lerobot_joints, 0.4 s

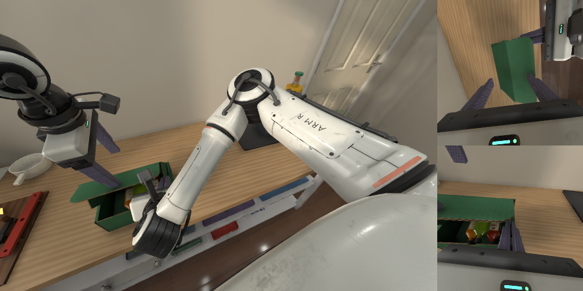R joints 96 0 -119 116 -142 97 136, 471 -6 126, 82 -9 -57, -15 -99 -5, 2. L joints 120 28 -110 101 -76 75 -26, 491 97 245, 22 -2 -98, -97 9 -22, 95. Torso joints 395. Base. Head -27 43. Camera 143 -38 549, 65 -33 -69, -46 -89 0
{"right_j1.pos": 95.7, "right_j2.pos": 0.5, "right_j3.pos": -119.4, "right_j4.pos": 116.4, "right_j5.pos": -142.5, "right_j6.pos": 96.6, "right_j7.pos": 135.9, "right_grip.pos": 1, "left_j1.pos": 120.0, "left_j2.pos": 27.5, "left_j3.pos": -109.7, "left_j4.pos": 100.5, "left_j5.pos": -76.1, "left_j6.pos": 75.1, "left_j7.pos": -26.5, "left_grip.pos": 75, "t1.pos": 395.1, "forward.pos": 0.0, "left.pos": 0.0, "turn_left.pos": 0.0, "pan.pos": -27.4, "tilt.pos": 43.2}

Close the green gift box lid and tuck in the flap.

{"right_j1.pos": 95.8, "right_j2.pos": 0.7, "right_j3.pos": -119.1, "right_j4.pos": 116.3, "right_j5.pos": -142.1, "right_j6.pos": 96.5, "right_j7.pos": 135.7, "right_grip.pos": 11, "left_j1.pos": 115.6, "left_j2.pos": 26.0, "left_j3.pos": -111.1, "left_j4.pos": 97.5, "left_j5.pos": -74.3, "left_j6.pos": 75.2, "left_j7.pos": -28.6, "left_grip.pos": 75, "t1.pos": 395.0, "forward.pos": 0.0, "left.pos": 0.0, "turn_left.pos": 0.0, "pan.pos": -27.3, "tilt.pos": 43.2}
